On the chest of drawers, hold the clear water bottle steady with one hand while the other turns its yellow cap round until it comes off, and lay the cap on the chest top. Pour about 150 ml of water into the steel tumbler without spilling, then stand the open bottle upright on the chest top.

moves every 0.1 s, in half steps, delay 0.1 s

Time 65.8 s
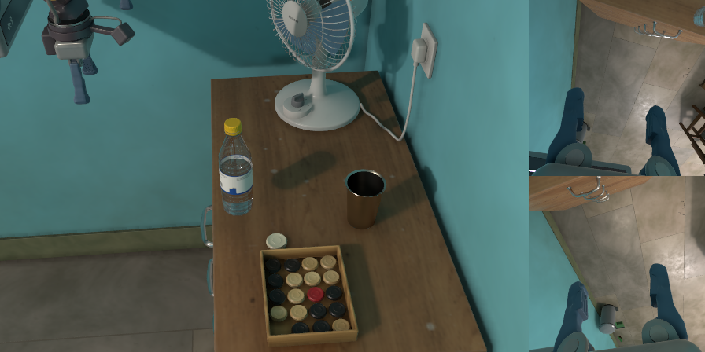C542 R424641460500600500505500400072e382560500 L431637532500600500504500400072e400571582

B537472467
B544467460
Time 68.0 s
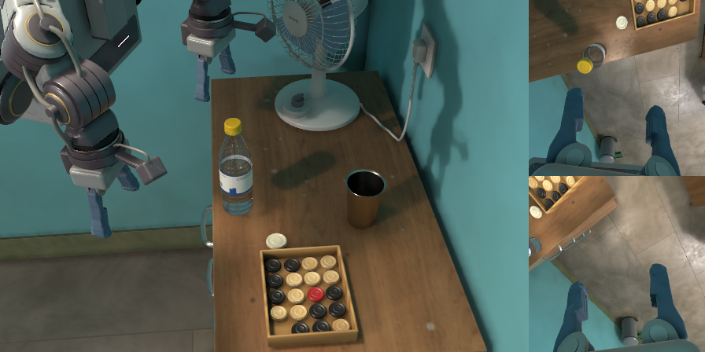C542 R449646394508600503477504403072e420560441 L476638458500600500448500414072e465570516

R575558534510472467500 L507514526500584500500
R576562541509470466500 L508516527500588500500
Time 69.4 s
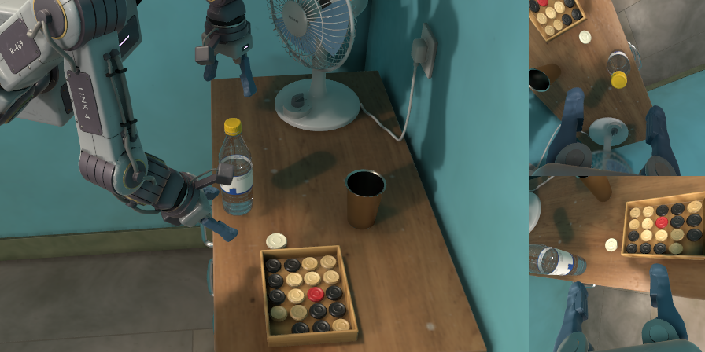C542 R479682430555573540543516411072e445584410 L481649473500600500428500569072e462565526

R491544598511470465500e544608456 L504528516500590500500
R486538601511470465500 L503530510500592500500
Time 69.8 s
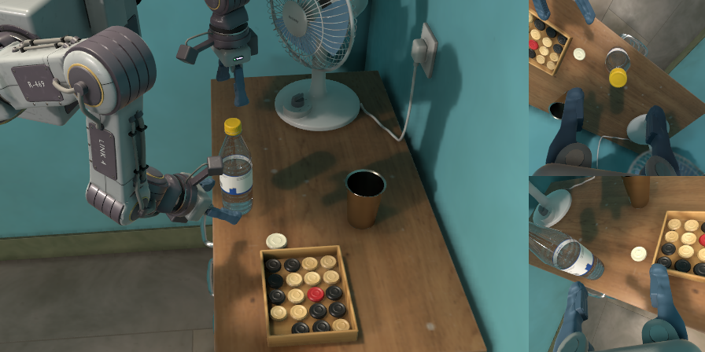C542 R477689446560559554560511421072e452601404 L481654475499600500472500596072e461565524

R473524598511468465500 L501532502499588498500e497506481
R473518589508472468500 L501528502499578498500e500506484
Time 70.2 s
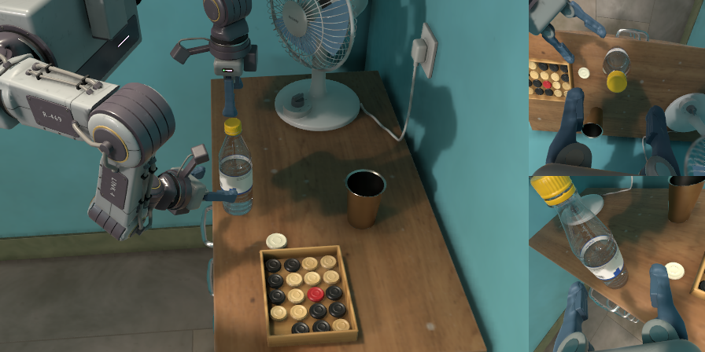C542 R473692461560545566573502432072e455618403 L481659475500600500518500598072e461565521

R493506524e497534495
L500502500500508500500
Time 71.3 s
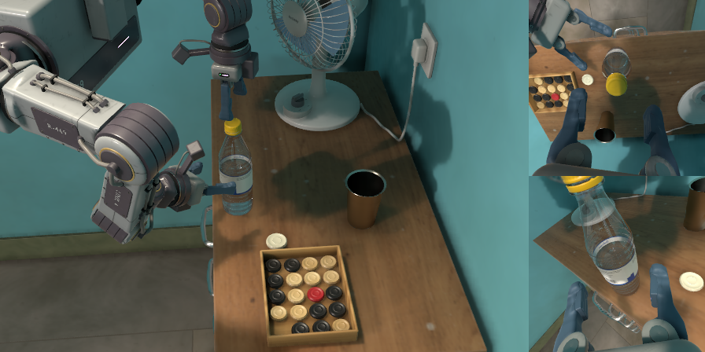C542 R474696467559542568576500434072e455624404 L481662475500600500528500596053e461566520

R534534538 L497534499
R537532544 L499534498
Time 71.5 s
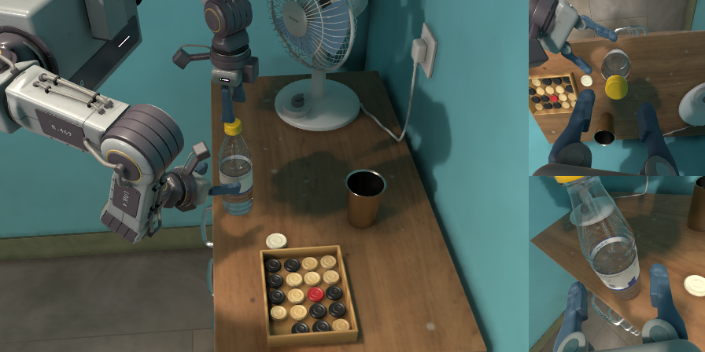C542 R476698469559542569576500435072e457626406 L481664475500600500528500596050e462568519

R537528544 L500534500
R534526538 L500532500
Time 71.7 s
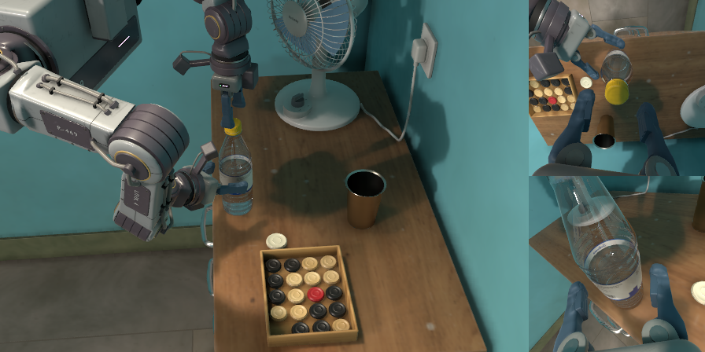C542 R479700473559542569576500435072e458628410 L481667475500600500528500596050e463569517

R529522532 L500526500
R523516526 L500522500
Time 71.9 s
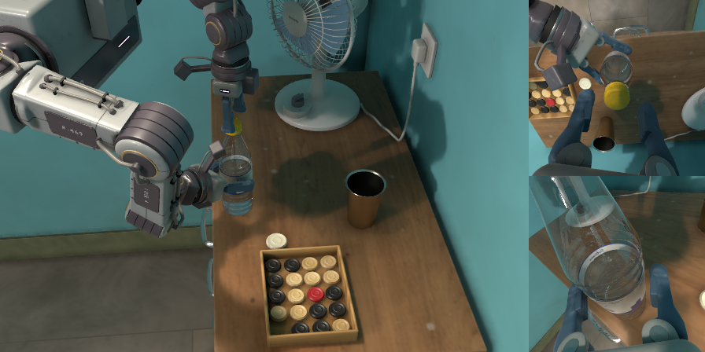C542 R482703476559542569576500434072e459629412 L481670475500600500528500596050e464570516

R517510518500500500485 L500514500500500500472
hold
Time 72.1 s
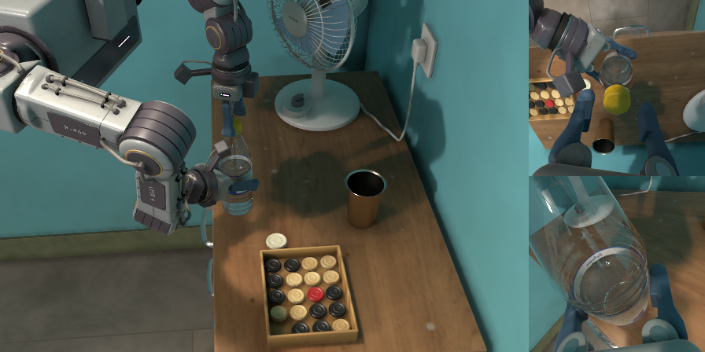C542 R484704478559542569576500434072e459630414 L481671475500600500528500596050e465571515

hold
R501502502
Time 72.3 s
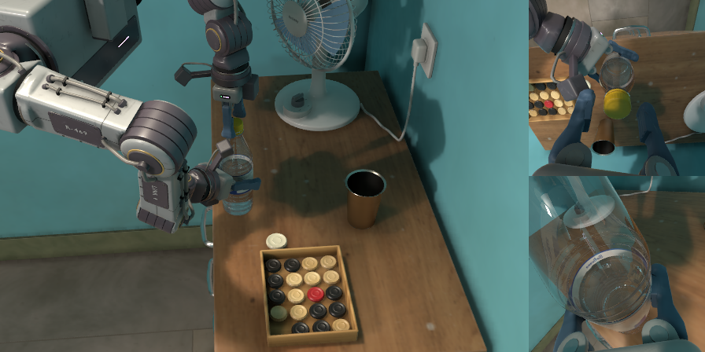C542 R484704478559542569575500434070e460630414 L481671475500600500528500596044e465571515

hold
hold
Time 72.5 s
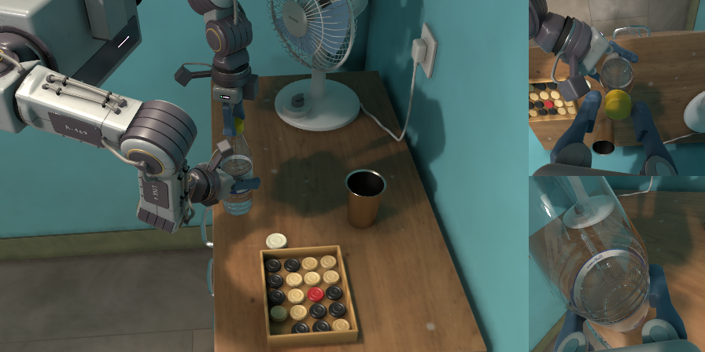C542 R484704478560542569575500434063e460630414 L481671475500600500528500596031e465571515

hold
hold
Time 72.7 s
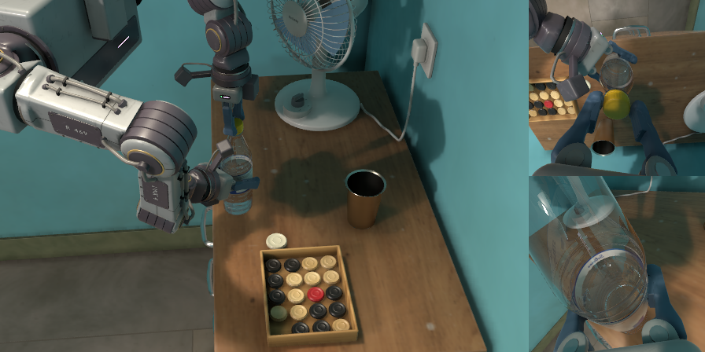C542 R484704478560542569575500434062e460630414 L481671475500600500528500596031e465571515

L500500500
R501502502498500501494
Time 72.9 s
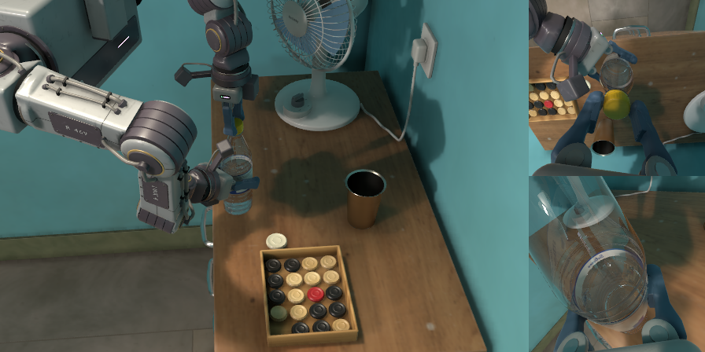C542 R484704478560542569575500434061e460630414 L481671475500600500528500596030e465571515

hold
hold
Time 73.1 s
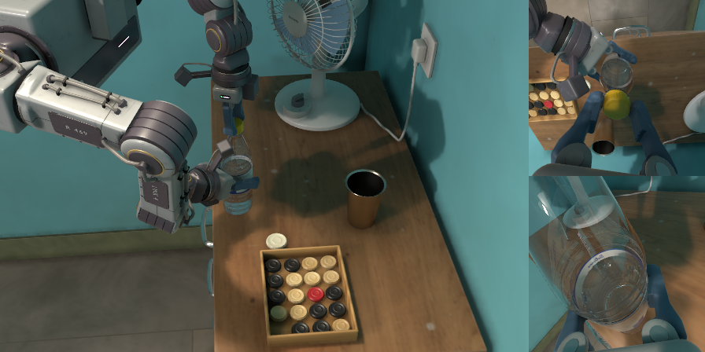C542 R484704478560542568575500434061e460630414 L481671475500600500528500596030e465571515

hold
hold
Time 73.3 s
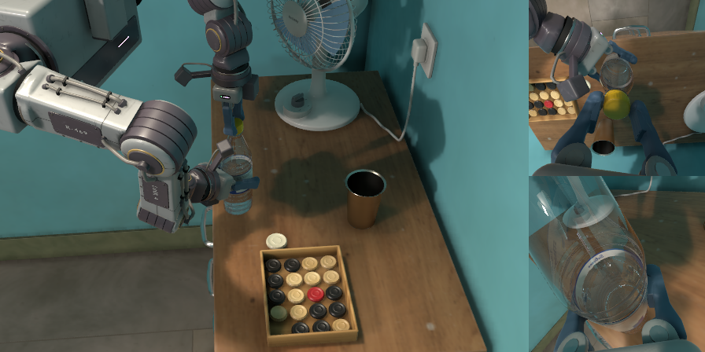C542 R484704478560542568575500434061e460630414 L481671475500600500528500596030e465571515

hold
L500500500500478500500
L500500500500452500490
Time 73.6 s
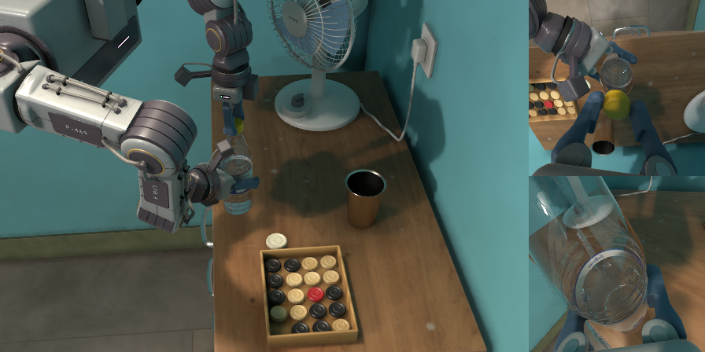C542 R484704478559542569576500435061e460630414 L481671475500600500526500597030e465571515

L500500500500414500500
L500500500500386500500
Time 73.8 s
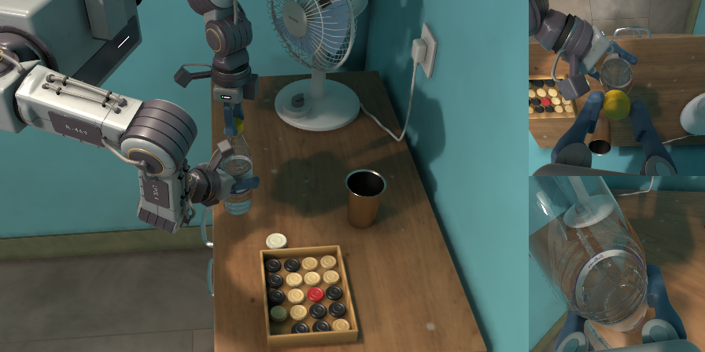C542 R484704478559542569576500435061e460629414 L481671475500600500507500600030e466571516

L500500500500368500500
R500502500500502500500 L500500500500362500500e532512517
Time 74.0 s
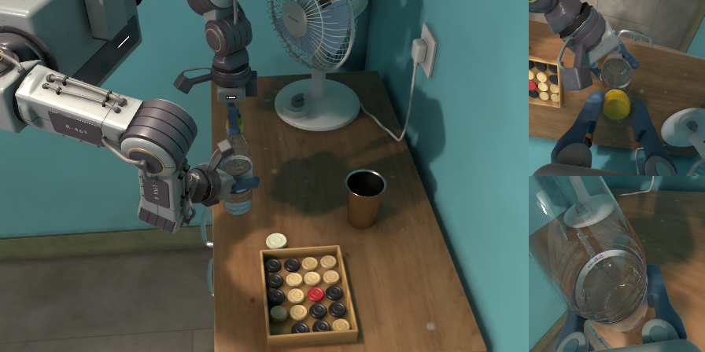C542 R484704478559542569576500435061e460630414 L481671475500600500481500598030e468572517

L500498500500362500500
L502498499500362500500
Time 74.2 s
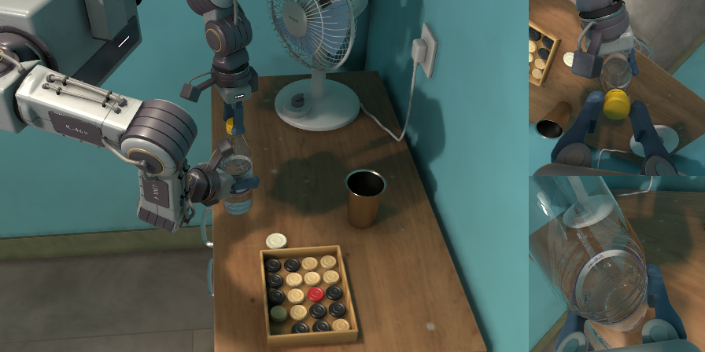C542 R484704478560542568576500434061e460630414 L481671475500600500445500583030e470573518

L502498499500360500500
L500498500500360500500
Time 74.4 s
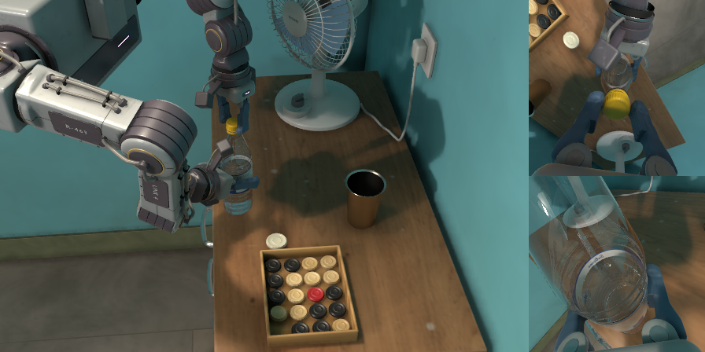C542 R484704478560542568576500434061e460630414 L481671475500600501417499556030e472574519

L500498500499360498500
L500498500499360498500
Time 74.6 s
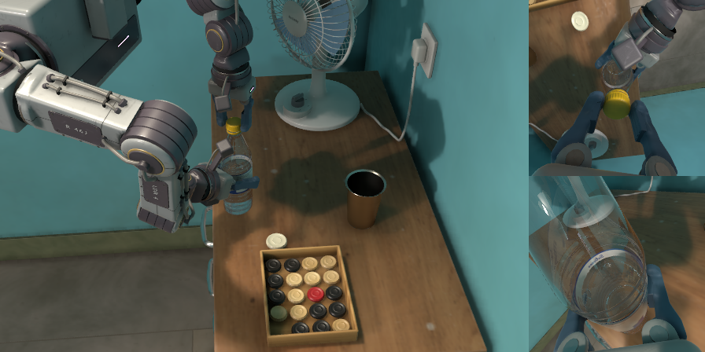C542 R484704478560542568576499435061e460630414 L481671475500600501400500509030e474575520

L500498500499362498500e526520515
L500498500499362498500
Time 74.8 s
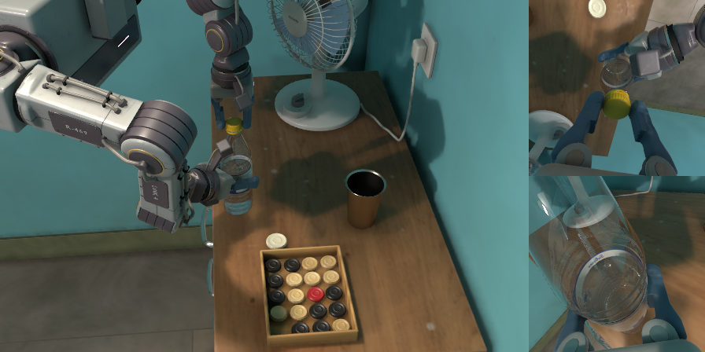C542 R484704478560542568576499435061e460630414 L481671475500600500405500470030e476576521

L500498500499362498500
L500498500500360500500
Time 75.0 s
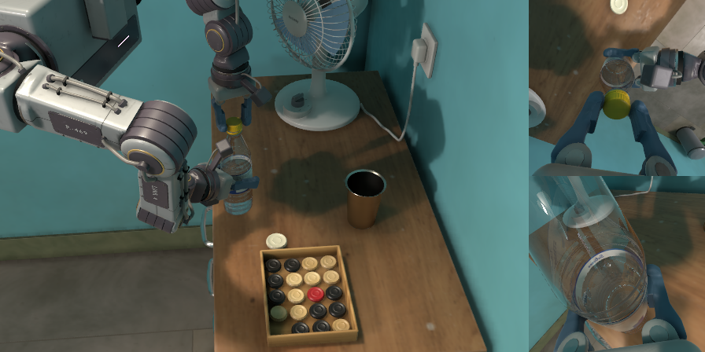C542 R484704478560542568576499435061e460630414 L481671475500600500423500436030e478578522

L500498500500360500500
L500498500500360500500
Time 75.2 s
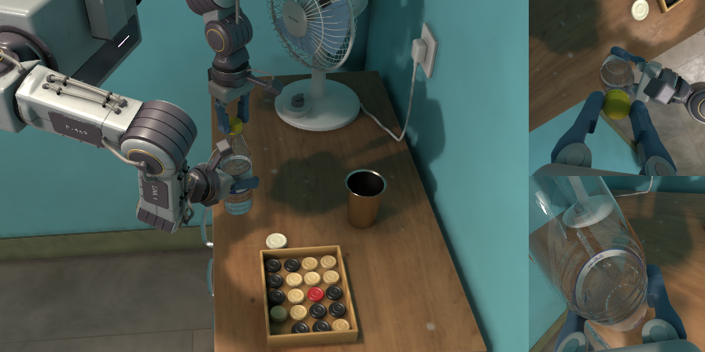C542 R484704478560542568576499435061e460630414 L481671475500600500454500411030e480580523

L500498500500360500500
L500498500500360500500
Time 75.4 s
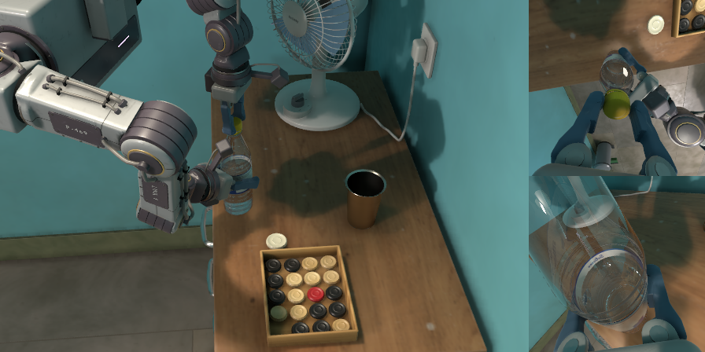C542 R484704478560542568576499435061e460630414 L481671475499600500482500402030e481581524

L500498500502362499500
L500498500502362499500
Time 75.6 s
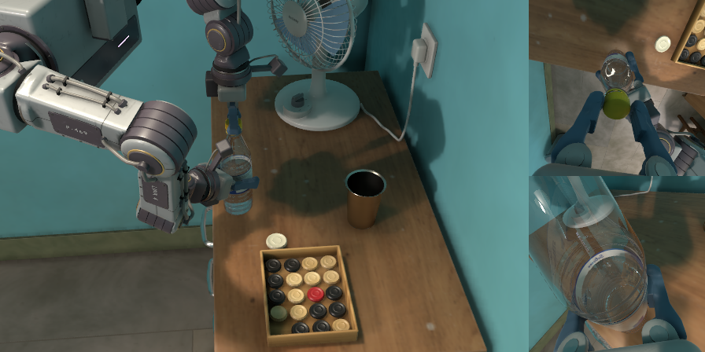C542 R484704478560542568576499434061e459630414 L481671475500600500531500405030e483583524

L500498500502362499500e519522506
L500498500500360500500
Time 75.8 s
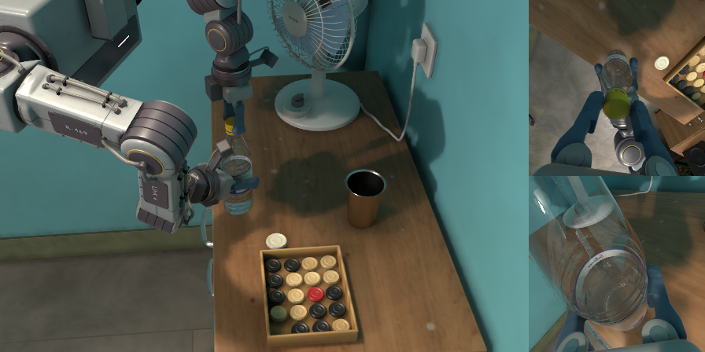C542 R484704478560542569576500434060e459630414 L481670475500600500565500424030e484584524

L500498500500360500500
L500498500500360500500
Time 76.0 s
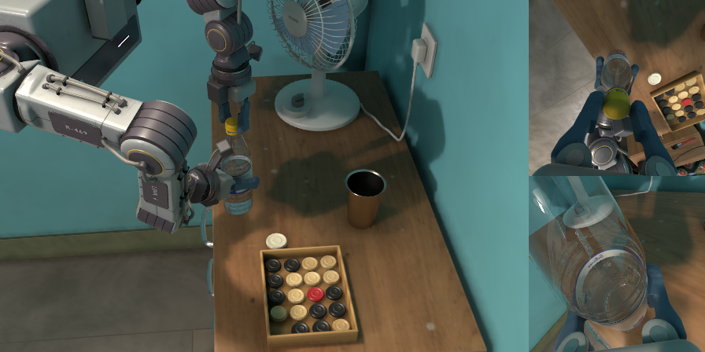C542 R484704478560542568575500434060e460630414 L481670475500600500590500455030e486586525

L500498500500360500500
L500496500500364500500
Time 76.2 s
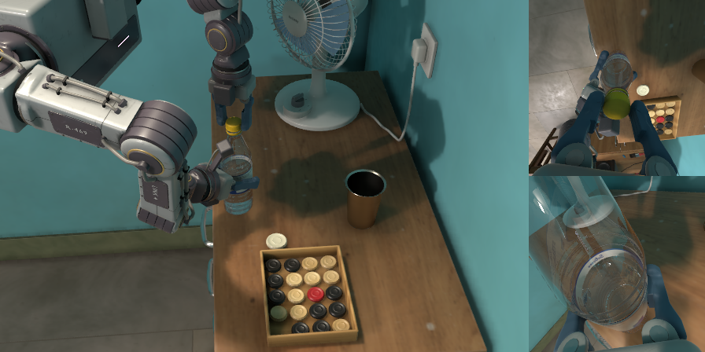C542 R484704478560542568575500434060e460630414 L481670475500600500599500484030e487588525

L500496500500378500500
L500494500500400500500
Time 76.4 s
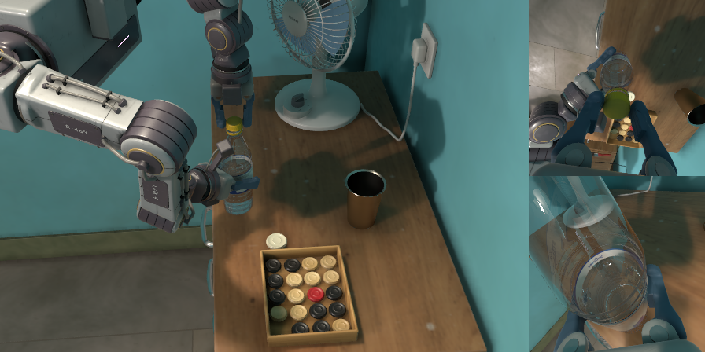C542 R484704478560542568575500434060e460630414 L481670475500600500595500530030e488589526

L500496500500436500500
L500498500502466499500
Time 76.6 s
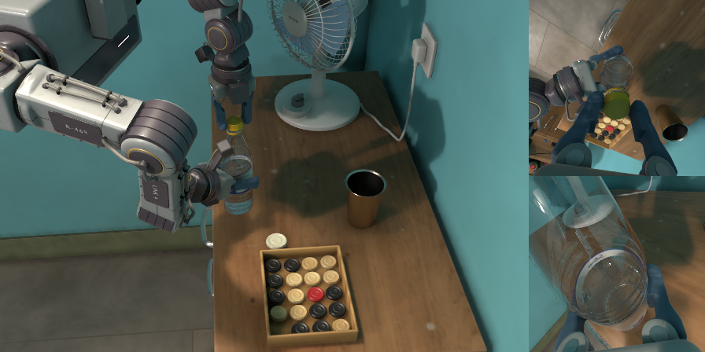C542 R484704478560542568575500434060e460630414 L481669475500600500586500552030e488589526

hold
hold
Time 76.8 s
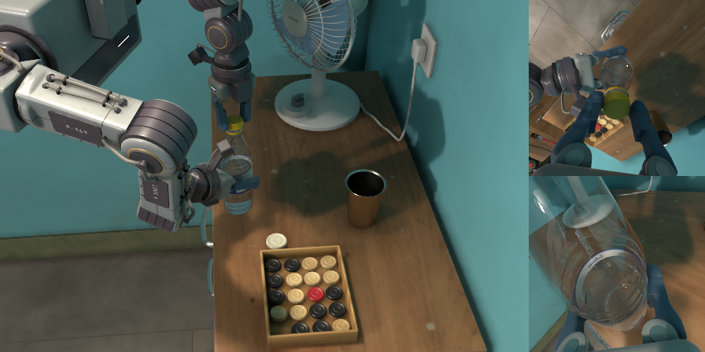C542 R484704478560542568575500434060e460630414 L481669475500600500583500556030e488590526

L500500500500500500500
hold
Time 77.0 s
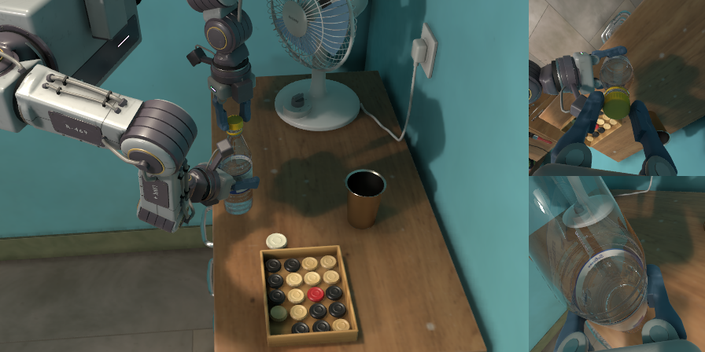C542 R484704478560542568575500434060e460630414 L481669475500600500583500556030e488590526

L500492500
L498478501
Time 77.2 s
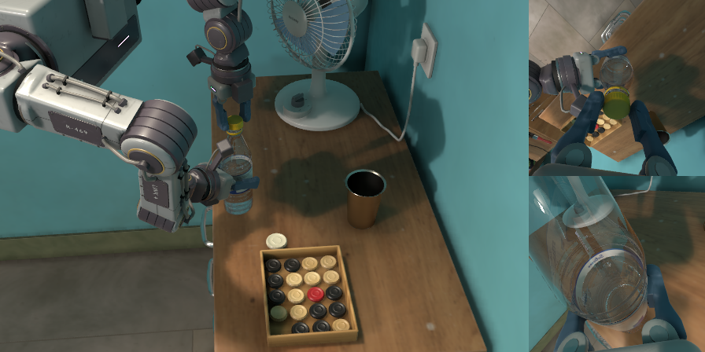C542 R484704478560542568575500434060e460630414 L481669475500600500583500556030e488589526

L509460504500512500500
L525448514500530500500
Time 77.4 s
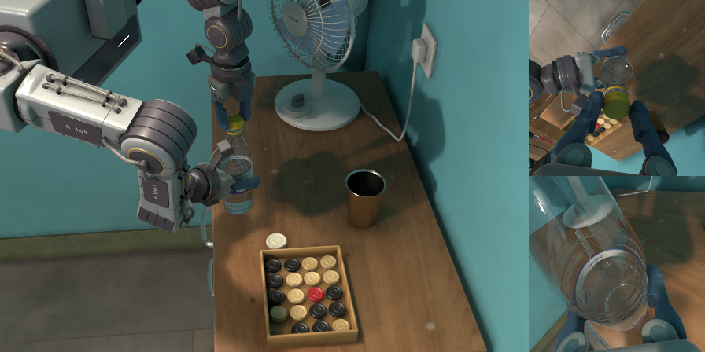C542 R484704478560542568575500434060e460630414 L481666475500600500583500555030e487588527

L554458523500550500500
L582488538500564500500e503496539
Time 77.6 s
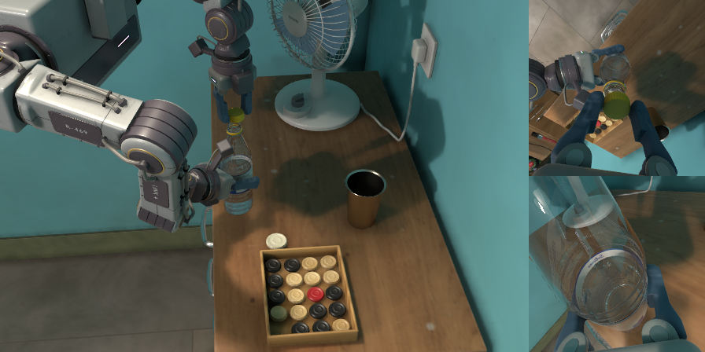C542 R484704478560542568575500434060e460630414 L485662477500600500590500544030e486585529

L604516546500572500500
L616532551500576500500
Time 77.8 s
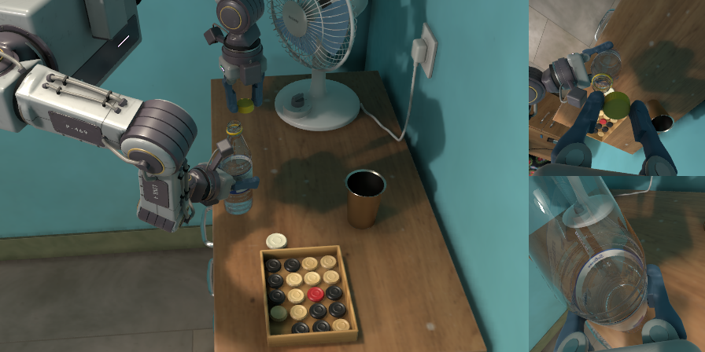C542 R484704478560542568575500434060e460630414 L490662479500600500595500531030e487586533

L620538554500576500500
L620540554499576498500
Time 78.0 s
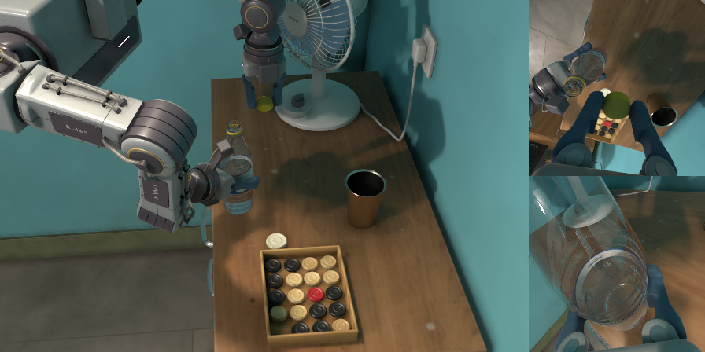C542 R484704478560542568575500434060e460630414 L500665483499600500600501510030e488587535

L620540554499576498500
L620540554501578497500
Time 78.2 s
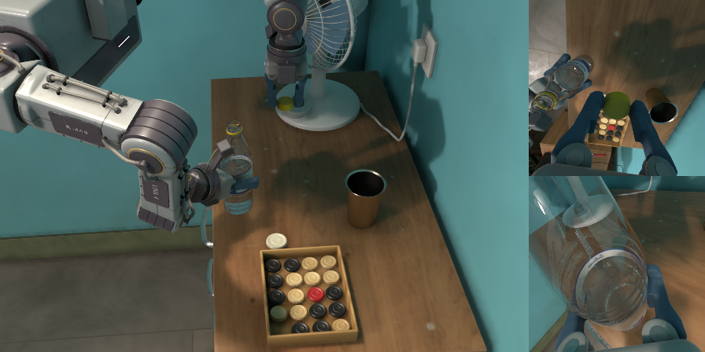C542 R484704478560542568575500434060e460630414 L510668487499600500599501488030e489589536

L620542554501578497500
L620548554501578497500
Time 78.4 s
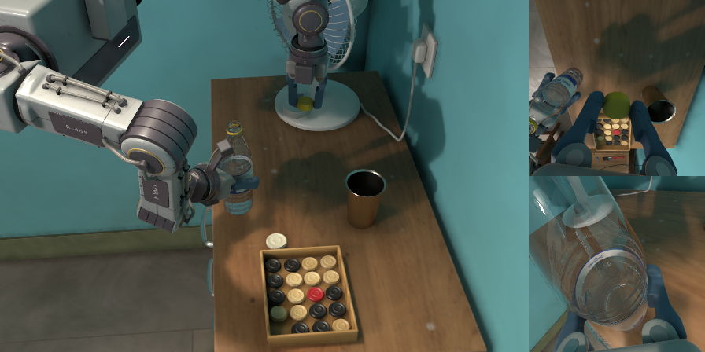C542 R484704478560542568575500434060e460630414 L520671492499600500594501467030e490591534

L612560551499578498500
L602576545498578496500
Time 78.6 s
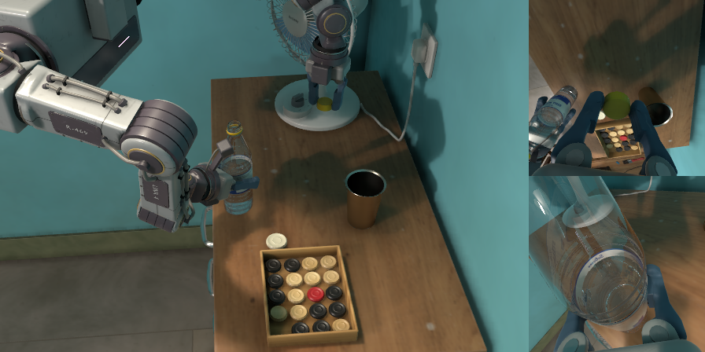C542 R484704478560542568575500434060e460630414 L532677497499600500582501443030e492595532

L584594539498578496500
L565610528500578496500
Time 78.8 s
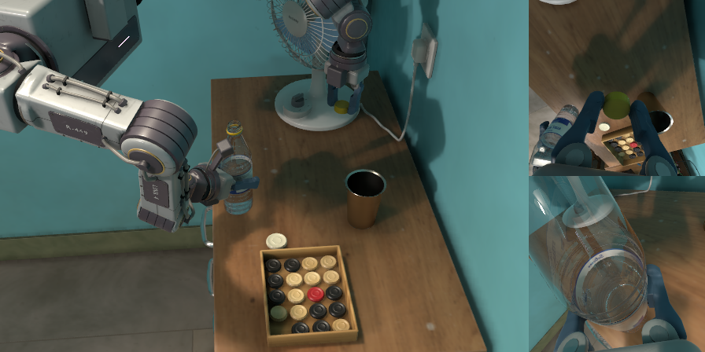C542 R484704478560542568575500434060e460630414 L539684500499600500567501426030e494601529

L544624519501578497500
L525632509501578497500
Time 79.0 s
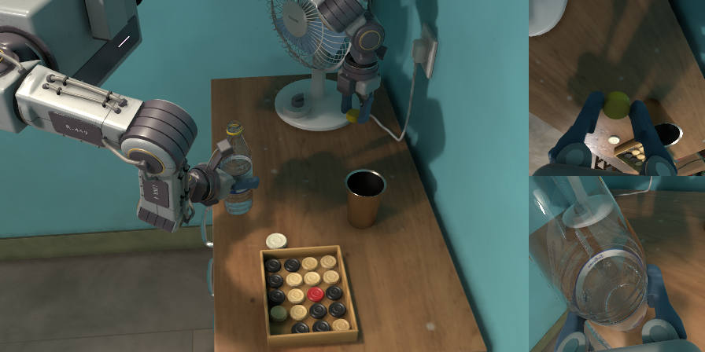C542 R484704478560542568575500434060e460630414 L544693502499600500550501413030e495608526

L511630503499574498500
L503622501499566498500
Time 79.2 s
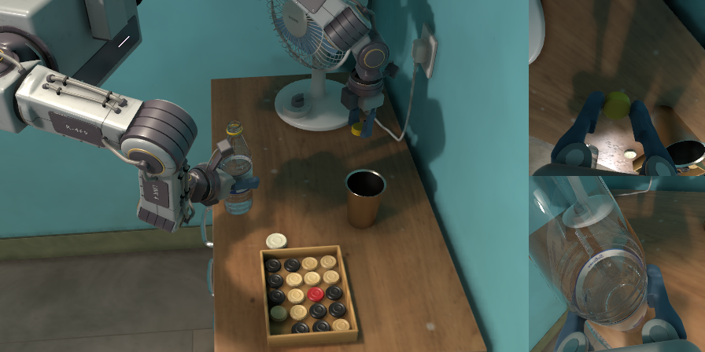C542 R484704478560542568575500434060e460630414 L545701503499600501535501406030e496617524

L499604498499550498500
L499586498499530498500
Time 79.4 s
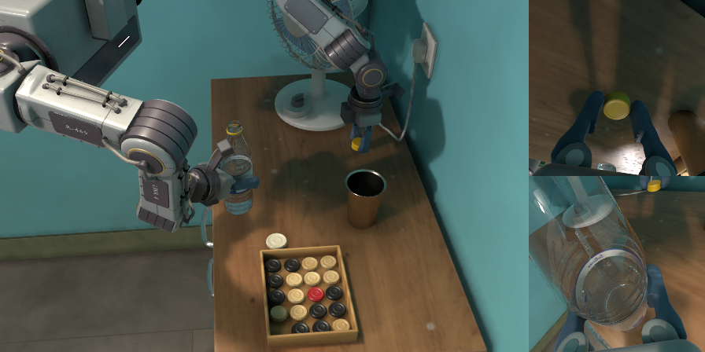C542 R484704478560542568575500434060e460630414 L545713503500600501514501401030e496625522

L498564496
L499542498500506500500
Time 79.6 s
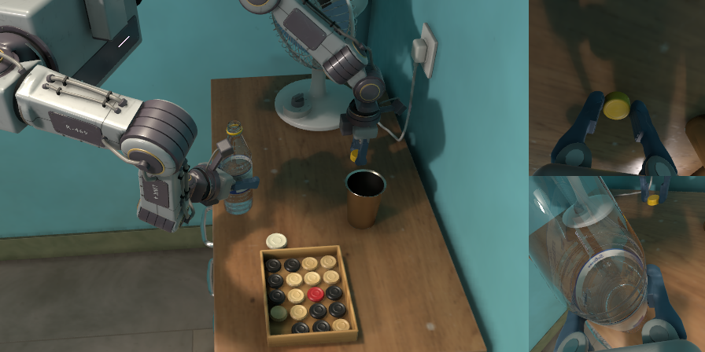C542 R484704478560542568575500434060e460630414 L545718503500600500509500400030e495630522

L499526498
hold
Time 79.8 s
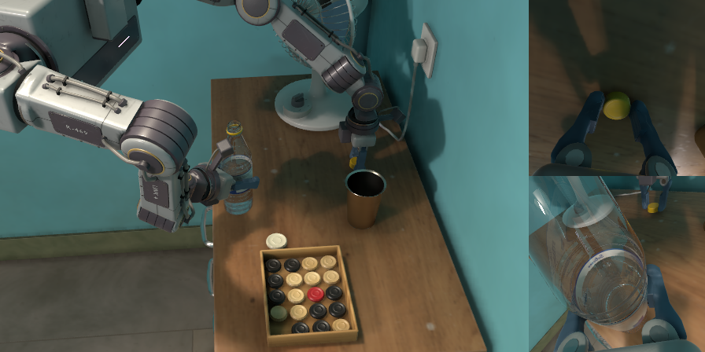C542 R484704478560542568575500434060e460630414 L545721503500600500507500400030e494634521

hold
hold
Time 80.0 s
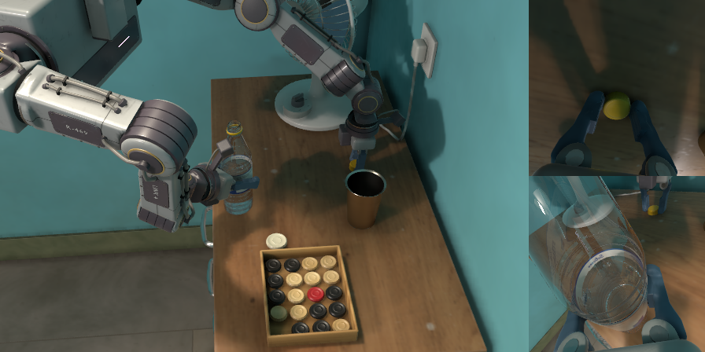C542 R484704478560542568575500434060e460630414 L545722503500600500507500400030e494634521

hold
L497502499500500500520
hold
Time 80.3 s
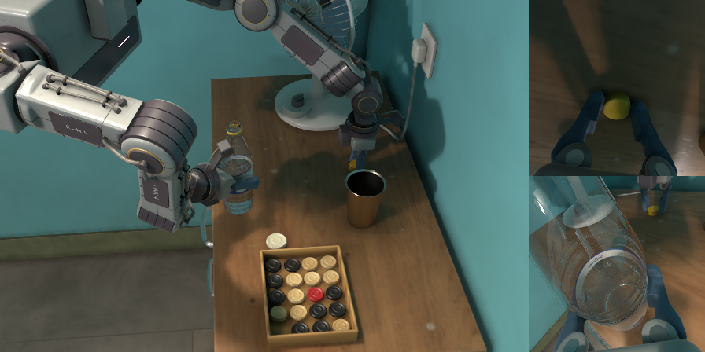C542 R484704478560542568575500434060e460630414 L545722503500600500507500400030e494634521

hold
L500500500
